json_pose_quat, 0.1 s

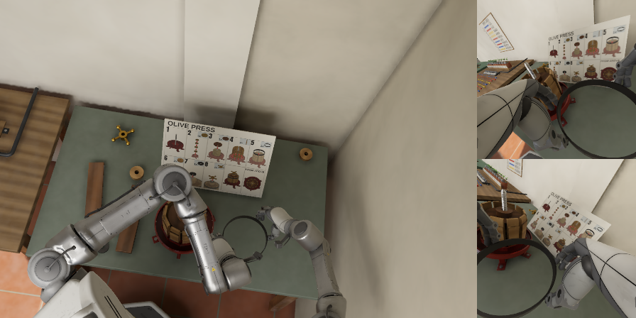R 655 -128 190, -21 13 -97, 51 86 0, 59, tips 13 14 134, 24 92 135, 6 86 135, -11 44 69. L 506 -69 189, 25 -5 -97, -20 -98 0, 61, tips 12 -13 134, 25 -90 136, 7 -89 136, -11 -43 71. Base. Camera 108 -213 1769, 40 18 -90, 62 -78 11
{"right": {"position": [0.655, -0.128, 0.190], "rotation": [0.121, -0.261, -0.957, -0.034], "gripper": 0.059, "thumb": [0.013, 0.014, 0.134], "index": [0.024, 0.092, 0.135], "middle": [0.006, 0.086, 0.135], "ring": [-0.011, 0.044, 0.069]}, "left": {"position": [0.506, -0.069, 0.189], "rotation": [0.013, 0.987, -0.101, 0.127], "gripper": 0.061, "thumb": [0.012, -0.013, 0.134], "index": [0.025, -0.090, 0.136], "middle": [0.007, -0.089, 0.136], "ring": [-0.011, -0.043, 0.071]}, "base": [0.000, 0.000, 0.000]}

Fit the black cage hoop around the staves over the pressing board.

{"right": {"position": [0.650, -0.115, 0.227], "rotation": [0.126, -0.249, -0.960, -0.033], "gripper": 0.044, "thumb": [0.013, 0.019, 0.134], "index": [0.025, 0.088, 0.135], "middle": [0.006, 0.086, 0.136], "ring": [-0.011, 0.044, 0.066]}, "left": {"position": [0.506, -0.063, 0.227], "rotation": [0.012, 0.987, -0.088, 0.131], "gripper": 0.046, "thumb": [0.013, -0.016, 0.134], "index": [0.026, -0.085, 0.136], "ring": [-0.011, -0.043, 0.072]}}
